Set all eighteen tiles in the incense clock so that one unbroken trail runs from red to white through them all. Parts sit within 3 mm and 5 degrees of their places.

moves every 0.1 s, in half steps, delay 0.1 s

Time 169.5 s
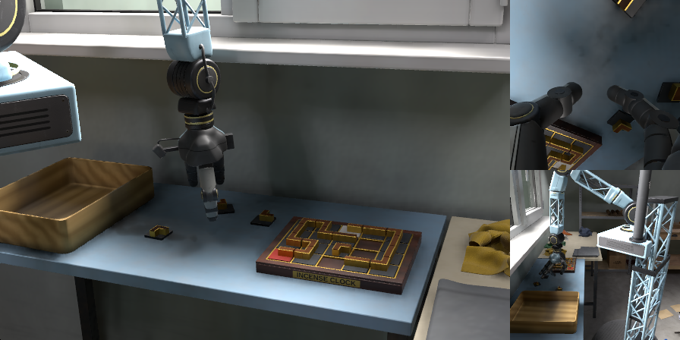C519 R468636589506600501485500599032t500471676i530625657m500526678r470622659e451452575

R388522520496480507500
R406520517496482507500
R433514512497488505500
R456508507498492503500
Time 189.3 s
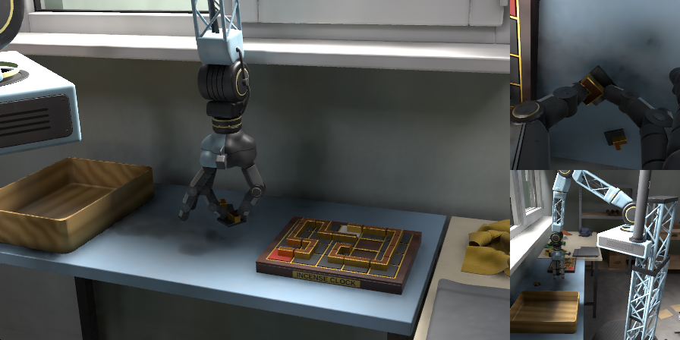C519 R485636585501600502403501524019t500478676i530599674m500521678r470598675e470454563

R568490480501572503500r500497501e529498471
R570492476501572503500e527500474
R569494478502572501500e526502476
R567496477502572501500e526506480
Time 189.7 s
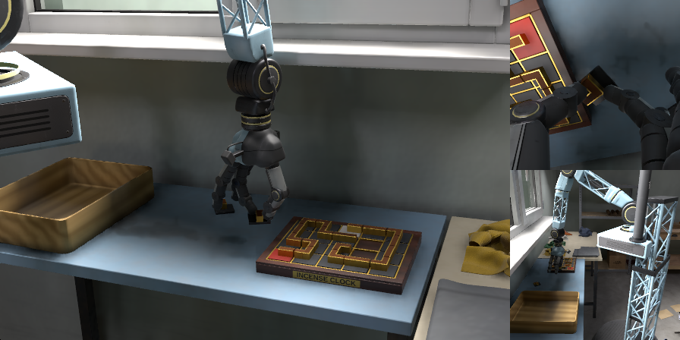C519 R500634580501600502429499571019t500478676i530595676m500521678r470595676e476453557

R567498477503572502500e522506483
R568500475502572504500e520508486
R570500476501572503500e519514491
R569500478501572503500e516512493
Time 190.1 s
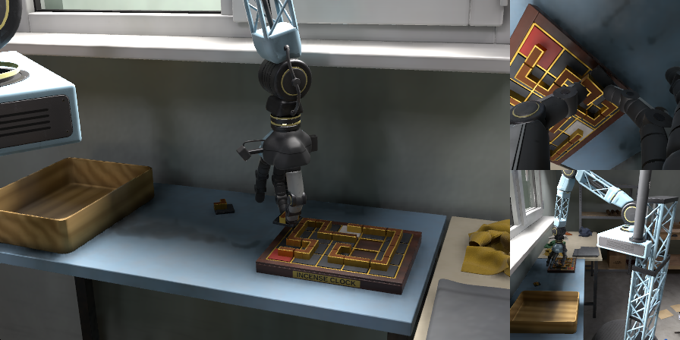C519 R514634575500600503477497597019t500478676i530595676m500521678r470594676e482455553

R569502478501572503500e516518496
R567502477502572501500e513520501
R567502477502572501500e510522506
R567502477501572503500e509526508
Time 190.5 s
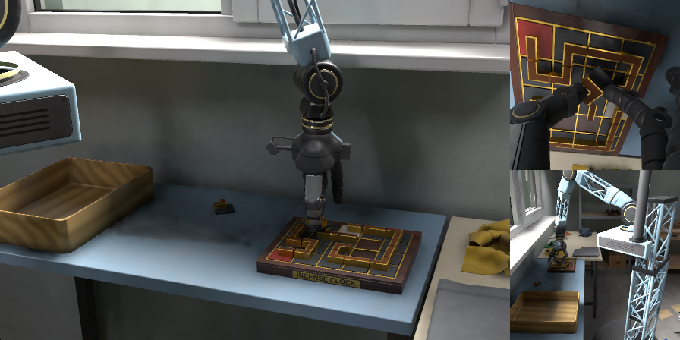C519 R529634570500600504531497595019t500478676i530595676m500521678r470594676e485459552

R569504478501572503500
R567506477501570503500
R558504481501560503500
R547504483499550502500
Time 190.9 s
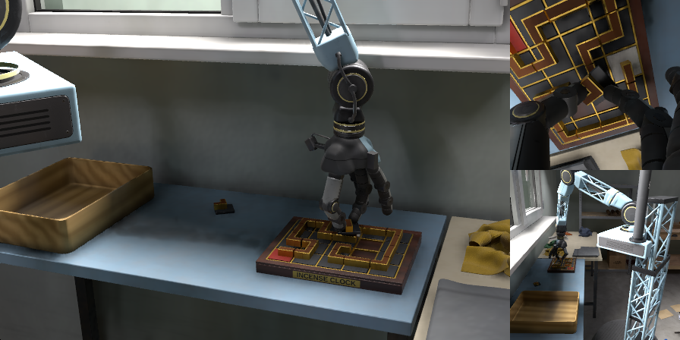C519 R543635565500600504575497566019t500478676i530595676m500521678r470594676e487465554

R534502490500536500500
R520502493500522500500
R509498496500510500500
R504498498
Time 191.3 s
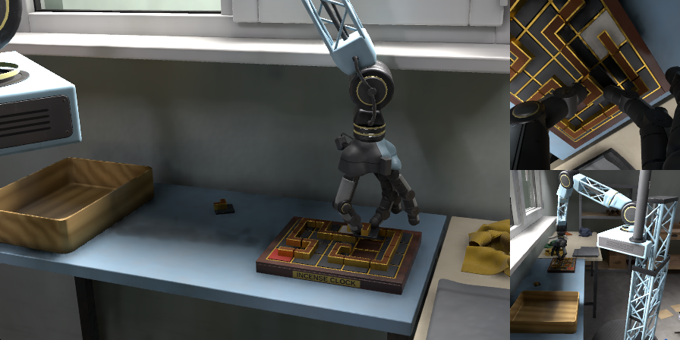C519 R551636563499600504591499542019t500478676i530595676m500521678r470594676e488469556

hold
hold
R501508498501500498500
R501516498501502498500
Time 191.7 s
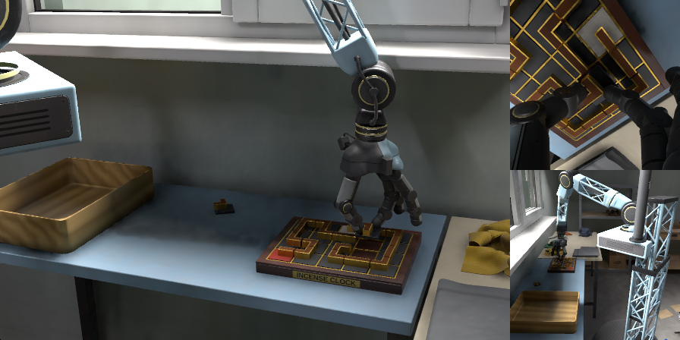C519 R552636562500600504591499541019t500478676i530595676m500521678r470594676e488469556

R499522497501502498500
R501522498
R500520500
R500516500
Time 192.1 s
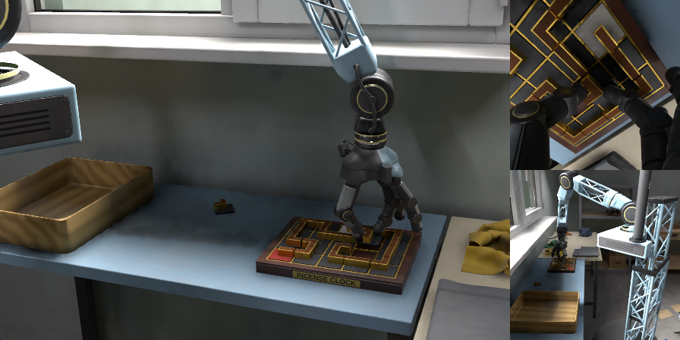C519 R552640562501600505592497540019t500478676i530595676m500521678r470594676e490472555

R500508500
R500504500t500507498m500489496
Rt500502499m500496499
Rt500499500m500501500
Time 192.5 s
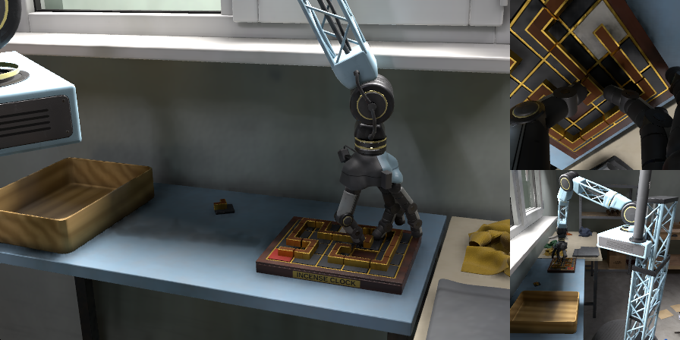C519 R552642562501600505592497540020t500478676i530595676m500521678r470594676e491474555

hold
Rt500499500m500501500
Rt500499500
Rt500497500m500503500
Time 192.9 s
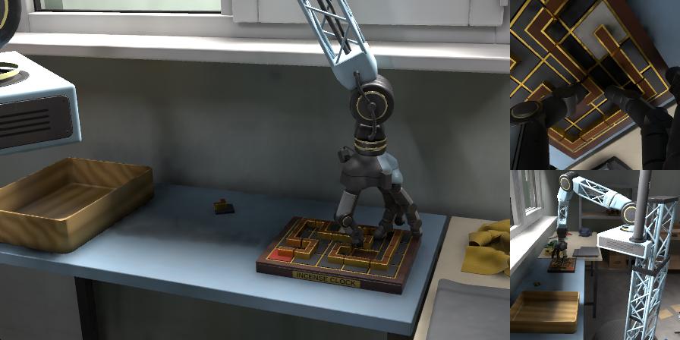C519 R552642562501600505592497540023t500476676i530595676m500523678r470594676e491474555

Rt500495500m500504500
Rt500494500
Rt500496500i500511494m500502500r500511494
Rt500498500i500517491r500517491
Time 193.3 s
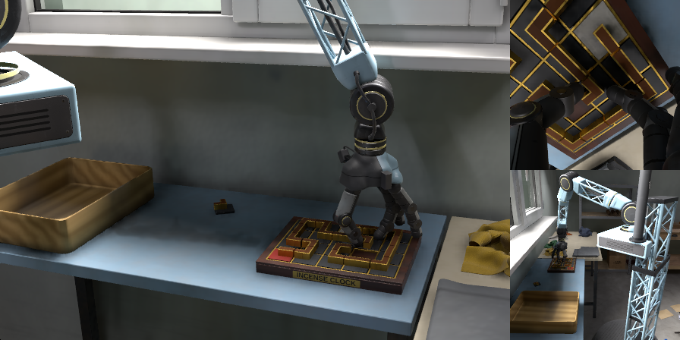C519 R552642562501600505592497540030t500472676i530595676m500526678r470594676e491474555

Ri500517491r500517491
Ri500515490r500516489
Ri500514490r500514489
Ri500511491r500512491
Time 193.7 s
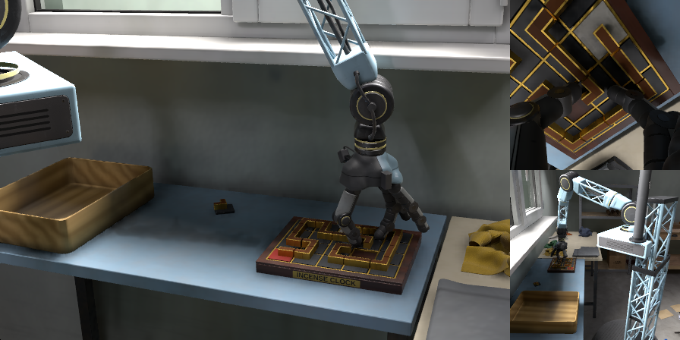C519 R552642562501600505592497540033t500471676i530613666m500526678r470612667e491474555

hold
Ri500502498r500504497
R500498500
R500486500i500503497e491492507
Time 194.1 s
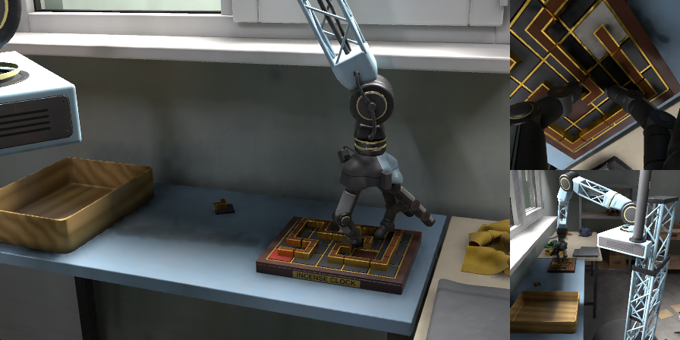C519 R552642562501600505592497540033t500471676i530620661m500526678r470624657e491474555

R496474502i500505496
R477470519504502500500
R454474535508504502500t500499500m500502500
R428482555514506504500t500497500m500503500
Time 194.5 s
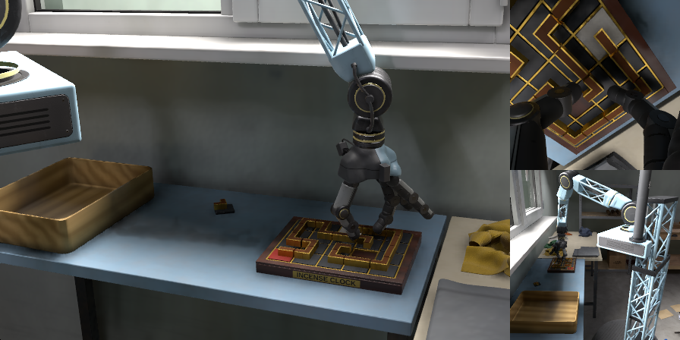C519 R550638564501600506592497539033t500471676i530622660m500527678r470625657e489470555

R411488573519508504500
R402492577518508506500t500498500e498466476
R401494577519508507500e506474471
R402496579519508507500e524484456
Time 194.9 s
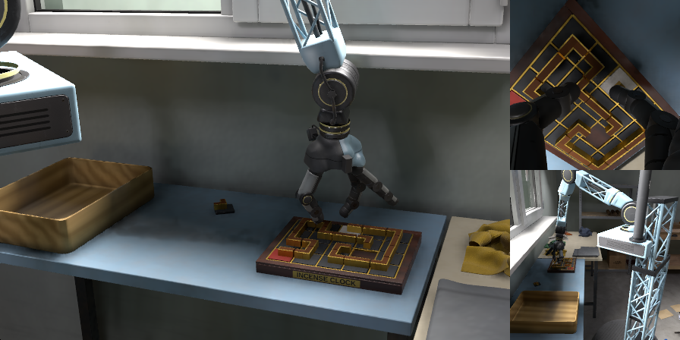C519 R532635578499599517594495534038t500468676i530623659m500529678r470625657e488461551

R405498574519508507500e538494443
R421500563518506506500e542504444
R436502550513504505500e548516442
R446502545513504505500e559528428
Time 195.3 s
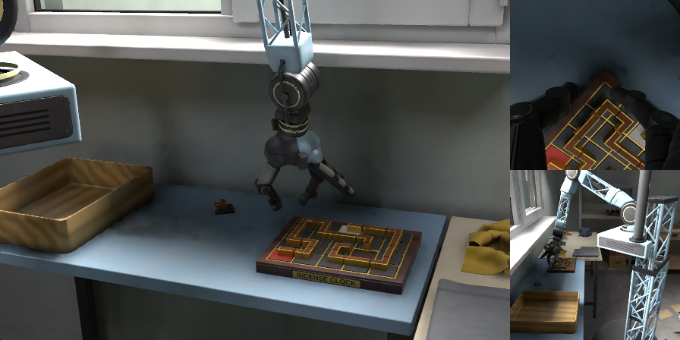C519 R513635594497595530596494528038t500468676i530623658m500529678r470625657e493459542

R447504543513504505500
R446506540511504504500e575562407
R447506543511504504500e566568423
R446508545513504505500e553572441
